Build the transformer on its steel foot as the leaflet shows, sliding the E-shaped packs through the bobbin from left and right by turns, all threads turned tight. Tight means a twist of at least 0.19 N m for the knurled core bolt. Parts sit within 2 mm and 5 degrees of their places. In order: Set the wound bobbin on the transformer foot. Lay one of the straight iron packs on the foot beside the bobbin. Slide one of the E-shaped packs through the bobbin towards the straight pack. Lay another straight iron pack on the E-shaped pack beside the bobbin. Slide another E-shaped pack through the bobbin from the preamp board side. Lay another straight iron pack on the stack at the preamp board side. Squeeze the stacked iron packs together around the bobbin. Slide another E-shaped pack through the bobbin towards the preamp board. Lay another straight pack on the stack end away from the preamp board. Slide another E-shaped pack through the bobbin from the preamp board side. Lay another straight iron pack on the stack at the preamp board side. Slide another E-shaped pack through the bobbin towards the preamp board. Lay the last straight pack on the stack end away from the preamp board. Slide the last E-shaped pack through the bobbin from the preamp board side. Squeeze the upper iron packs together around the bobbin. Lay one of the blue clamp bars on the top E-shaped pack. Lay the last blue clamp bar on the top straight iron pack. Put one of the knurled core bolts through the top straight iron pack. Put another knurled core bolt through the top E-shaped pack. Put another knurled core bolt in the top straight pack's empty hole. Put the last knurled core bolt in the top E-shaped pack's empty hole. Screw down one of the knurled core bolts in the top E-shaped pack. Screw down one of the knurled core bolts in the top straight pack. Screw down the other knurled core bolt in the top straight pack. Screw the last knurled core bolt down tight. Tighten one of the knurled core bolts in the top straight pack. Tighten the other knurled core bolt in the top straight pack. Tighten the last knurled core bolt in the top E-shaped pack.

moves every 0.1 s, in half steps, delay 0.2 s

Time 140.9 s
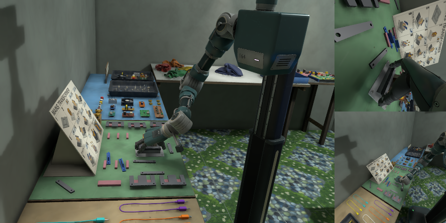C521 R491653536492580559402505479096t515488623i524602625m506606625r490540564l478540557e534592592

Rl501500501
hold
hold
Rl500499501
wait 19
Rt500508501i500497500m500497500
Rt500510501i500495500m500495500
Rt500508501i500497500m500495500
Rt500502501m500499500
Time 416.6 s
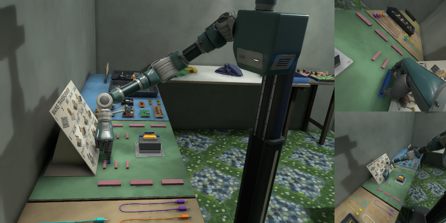C521 R446654521501600500522499402027t515517624i515574626m506544567r490541560l478540555e502572580

R539430514500542500500
R551434518500552500500
R559442517500558500500
R562458514498562501500e542474581
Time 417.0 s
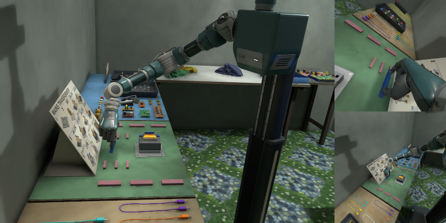C521 R452641524501600501499501400027t515516624i515573625m506544567r490541560l478540554e504567597

R564472513497564499500e557502562
R569484513499566498500e576534545
R570492517500570500500e586550531
R569498520500574500500e590556519
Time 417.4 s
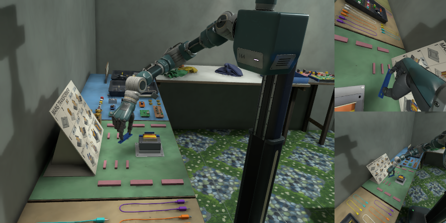C521 R465633528501600501455501411027t515516624i515573625m506544567r490541560l478540554e514562615

R568500522502574499500
R568500522503574501500
R565500521503572501500
R556510520502560499500
